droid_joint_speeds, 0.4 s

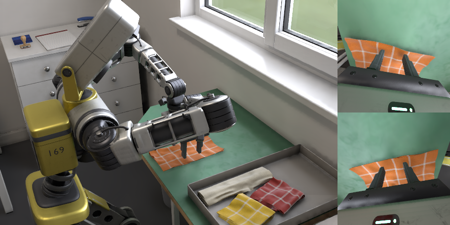R joints 108 24 -118 109 -78 60 168, 387 -50 32, 0 10 -99, -100 -1 0, 50. L joints 105 23 -113 109 99 -64 -9, 386 37 33, 0 -11 -99, 100 1 0, 50. Torso joints 300. Base. Camera -151 -1078 875, 35 79 -50, 90 -43 -5

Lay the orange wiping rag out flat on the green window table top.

[-0.02, -0.01, -0.01, 0.00, -0.02, -0.02, 0.01, 0.54, -0.02, 0.00, -0.02, 0.00, -0.03, 0.02, 0.01, 0.54, 0.000, 0.000, 0.000, 0.000]
